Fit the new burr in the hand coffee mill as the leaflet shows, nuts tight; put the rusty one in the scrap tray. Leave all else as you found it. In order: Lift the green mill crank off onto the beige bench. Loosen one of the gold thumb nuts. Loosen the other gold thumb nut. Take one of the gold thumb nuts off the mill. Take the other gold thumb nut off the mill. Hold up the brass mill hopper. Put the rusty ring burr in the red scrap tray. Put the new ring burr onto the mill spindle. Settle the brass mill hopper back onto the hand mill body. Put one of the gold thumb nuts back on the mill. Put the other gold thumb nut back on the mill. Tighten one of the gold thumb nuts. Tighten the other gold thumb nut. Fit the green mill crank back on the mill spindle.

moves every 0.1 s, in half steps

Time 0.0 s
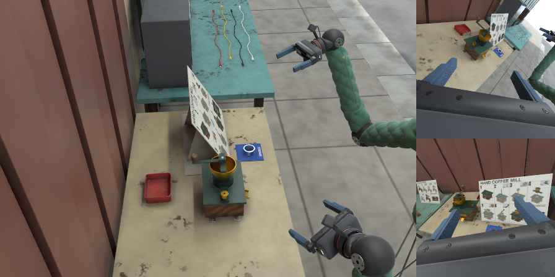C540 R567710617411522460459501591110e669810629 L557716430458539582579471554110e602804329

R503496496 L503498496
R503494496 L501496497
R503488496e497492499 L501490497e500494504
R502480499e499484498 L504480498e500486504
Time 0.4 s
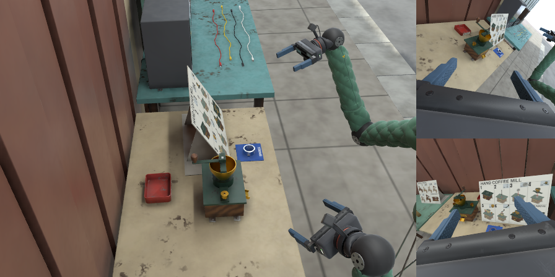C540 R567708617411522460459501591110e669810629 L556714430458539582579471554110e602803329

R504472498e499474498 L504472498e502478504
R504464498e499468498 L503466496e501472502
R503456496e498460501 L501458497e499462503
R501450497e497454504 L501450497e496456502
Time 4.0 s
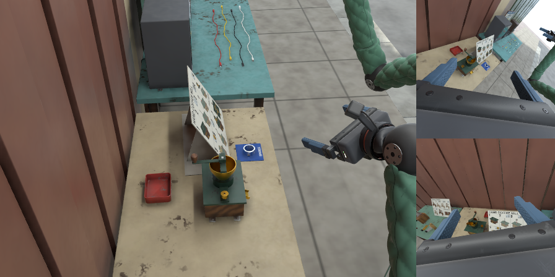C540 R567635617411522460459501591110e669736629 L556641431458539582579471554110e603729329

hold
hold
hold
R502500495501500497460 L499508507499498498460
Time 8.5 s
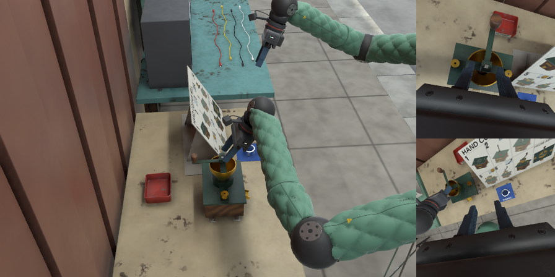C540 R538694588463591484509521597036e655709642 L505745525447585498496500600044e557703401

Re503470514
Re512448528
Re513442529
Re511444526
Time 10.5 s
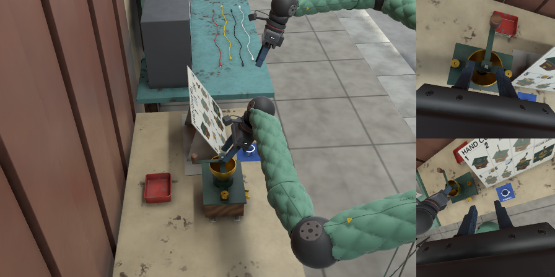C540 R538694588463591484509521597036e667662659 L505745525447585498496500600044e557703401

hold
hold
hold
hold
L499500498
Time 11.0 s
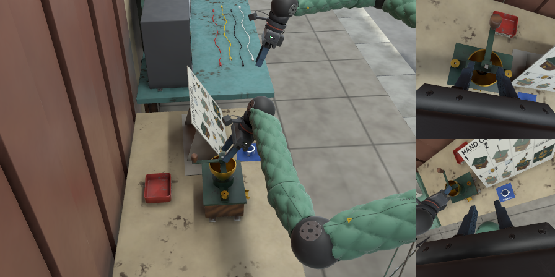C540 R538694588463591484509521597036e667660659 L505745525447585498496500600044e557703401

L497506499500498500500
L496512500
L493516499
L492514497
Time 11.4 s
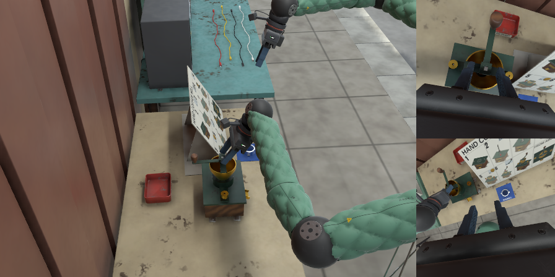C540 R538694588463591484509521597036e667660659 L504749525447585498496500600044e558704402

L495508498
hold
L502498499500500500467
hold
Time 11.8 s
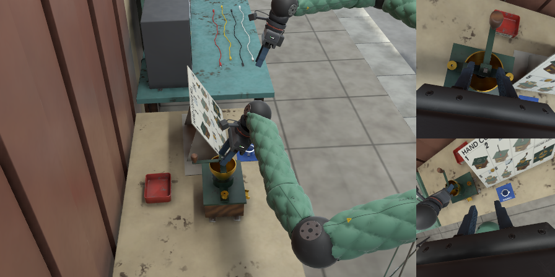C540 R538694588463591484509521597036e667660659 L503750525447585498496500600044e558704402

hold
L503496496
hold
hold
hold
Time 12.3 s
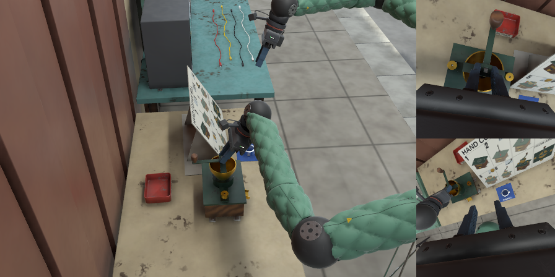C540 R538694588463591484509521597036e667660659 L503750525447585498496500600021e558704402

L502496499500500504500
L502494499501500506500
L503490496500500509500
L503484496499500512500
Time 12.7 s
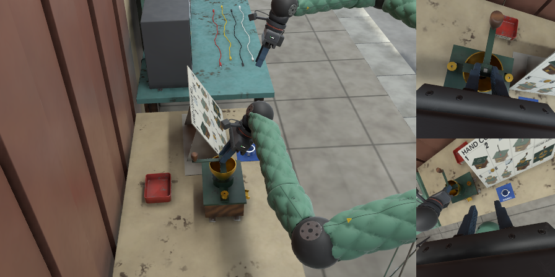C540 R538694588463591484509521597036e667660659 L503749525443582498496500600021e558704401

L501474497
L502462499500500504500
L503450496
R501498497500502500500e487502497 L504446491
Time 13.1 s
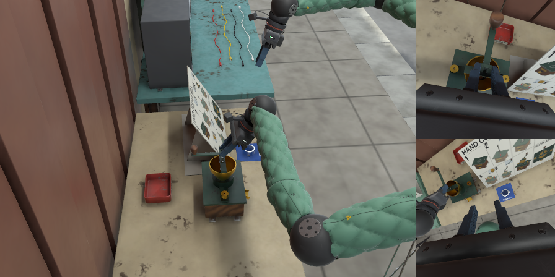C540 R538694588463591484509521597036e667660659 L503741525440580498496500600021e557701401

R495506491498508496500e478506496 L508454471
R490518485495518494500e464510491 L512470449
R478540473491534487500e446526487 L515496419
R467558465487550479500 L517516395
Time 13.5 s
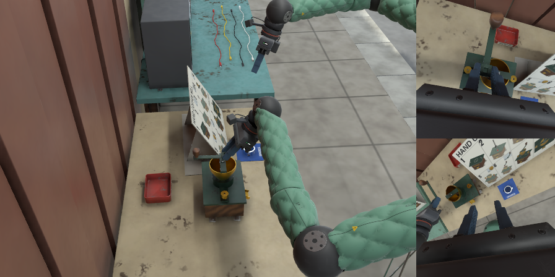C540 R534700584467593485528525593036e662661658 L506737512440580498496500600021e557699391

R461572457487560478500 L519532387
R459576458487564478500 L521540391
R461574459489564479500 L521554404e530520422
R461574459492564479500 L519568419e532524435
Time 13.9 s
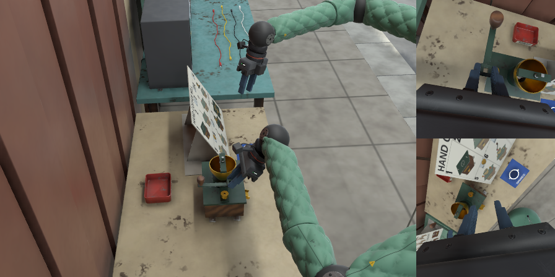C540 R525717576477597490571524566036e645670652 L509748490440580498496500600021e563703369

R460572460493564481500 L517586431e535534449
R460574460493566481500 L514598439e535540458
R459576458495568482500 L511606450e533542472
R459574458498566483500 L508608462e529544487
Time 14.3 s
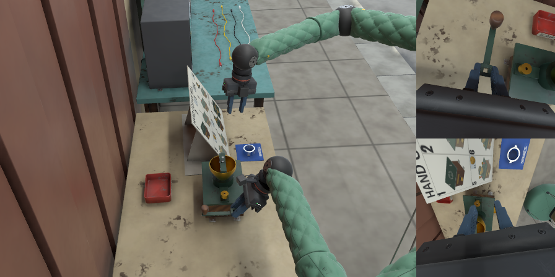C540 R515734568487599494596514523036e630679643 L511770479441580497496500600021e571711358

R458574456498568483500 L506614477e526546503
R460572457501566484500 L504614489e522550518
R467568456503556487500 L504602498e519546524
R475560459503544492500 L504584500e514538524
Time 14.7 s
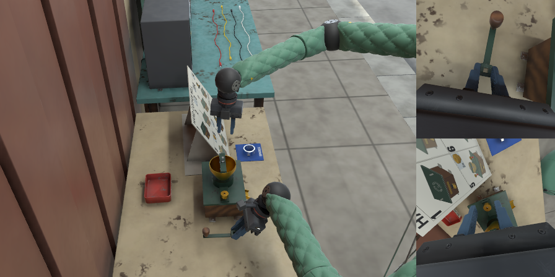C540 R507750559496600498598503480036e616688631 L512793477441580497496500600021e576720358

R484552459502534495500 L504560500501500502500e511528521
R490544458503524496500 L504538498e506520517
R493542459501518497500 L504524498
R495540462501514497500 L501512497
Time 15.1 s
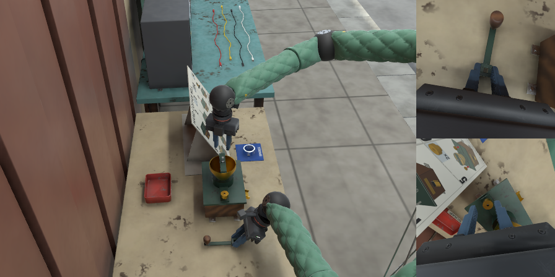C540 R504761550500600499593500462036e609695623 L512802477440580497495500600021e578724360

R495528473502512499500
R497514481 L502500499500500500518
R500506491500504500500
hold
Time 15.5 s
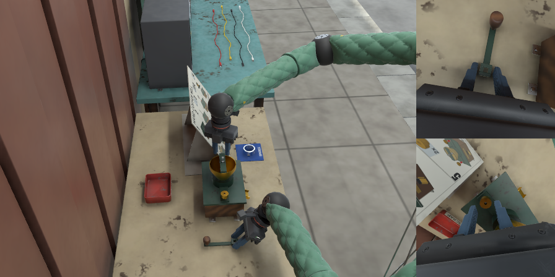C540 R504764547500600500591500458036e607697620 L512802477440580497495500600040e578725361

hold
R501496497
hold
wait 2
R503502496500498500500 L501480497
